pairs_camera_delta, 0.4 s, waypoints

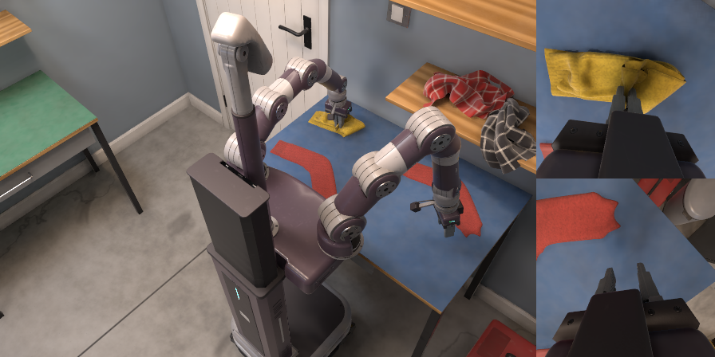R 561 153 1413, 29 60 74, 11 75 -65, 40. L 293 -227 1837, 18 57 80, 83 35 -43, 9. Base. Camera 2066, -9 -64 -76

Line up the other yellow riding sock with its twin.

R: position x=+0 y=+0 z=+0 | L: position x=-8 y=-5 z=+3 rotation rx=+0.5 ry=-0.1 rz=+0.6 grip=+22 | base forward=+0 left=+0 turn_left=+0.0
